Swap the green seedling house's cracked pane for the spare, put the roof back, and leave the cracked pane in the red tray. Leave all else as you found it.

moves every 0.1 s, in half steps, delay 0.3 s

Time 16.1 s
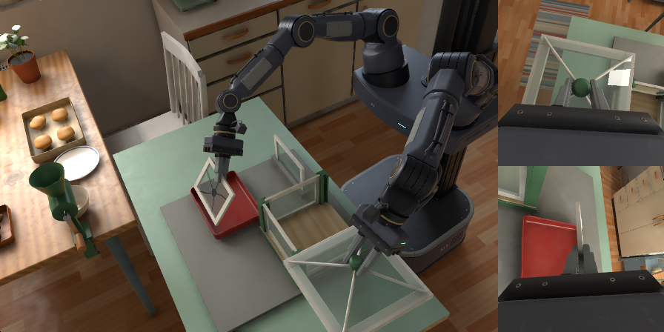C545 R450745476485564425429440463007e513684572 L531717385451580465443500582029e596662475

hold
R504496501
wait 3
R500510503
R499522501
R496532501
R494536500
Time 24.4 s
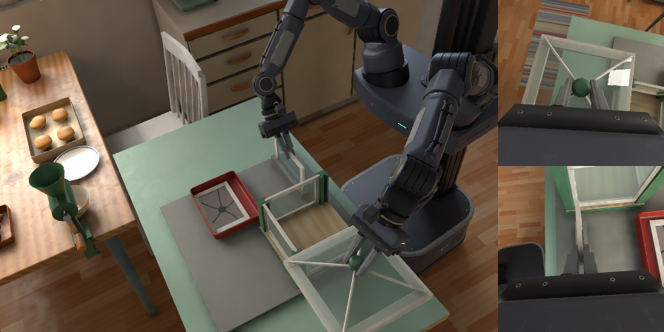C545 R502752503528580447412500453007e523657585 L531717385451580465443500582029e596662475

R504390501
R510388490
R521398473
R537422449
R551452427
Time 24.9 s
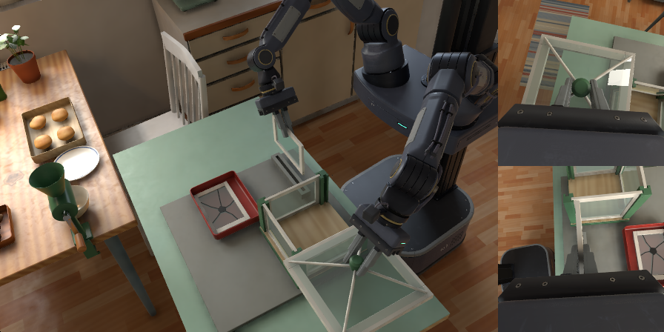C545 R502729504528580447411500453007e531647589 L532717385451580465443500582029e596662475

R562478412
R565492410
R565498410
R567498408
R565496407
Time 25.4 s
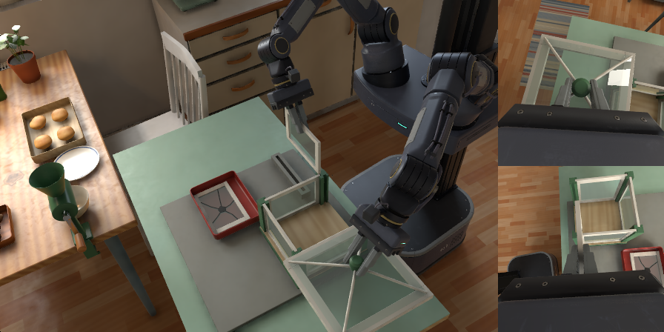C545 R514712486528580447412500453007e538645582 L532717385451580465442500582029e596662475

R562498410
R560500418
R550504434
R535512453
R516518479
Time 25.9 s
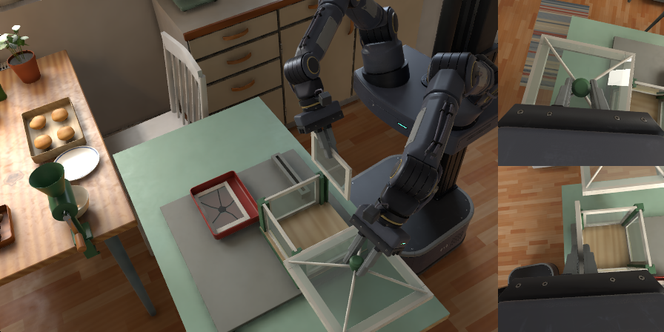C545 R530712461528580447412500453007e545651565 L532717384451580465443500582029e596662475

R507512496
hold
hold
hold
R499498504
